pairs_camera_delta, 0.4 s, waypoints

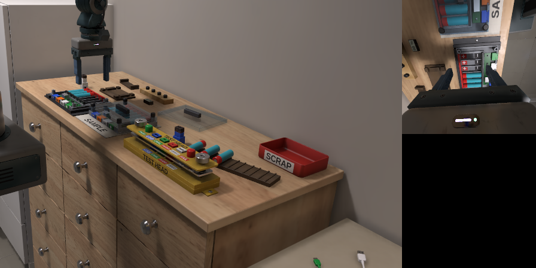R -325 -167 1336, -7 93 37, -76 18 -62, 79. Base. Camera 1336, 7 -93 -36

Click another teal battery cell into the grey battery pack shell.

position x=+119 y=+49 z=-104 rotation rx=+0.2 ry=-3.8 rz=-1.6 | base forward=+0 left=+0 turn_left=+0.0
